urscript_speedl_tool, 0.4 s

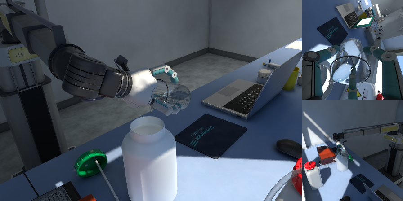R 24 303 604, 66 48 57, 75 -44 -49, 63, tips 0 -42 147, 31 18 146, -35 20 146. Camera 593, -3 47 88, 100 7 0

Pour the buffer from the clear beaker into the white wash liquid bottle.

speedl(in_tool([0.036, 0.021, -0.032, -0.12, 0.22, 0.01]), a=5)
rq_move(168)
set_thumb([0.000, 0.000, 0.000])
set_index([0.000, 0.000, 0.000])
set_middle([0.000, 0.000, 0.000])
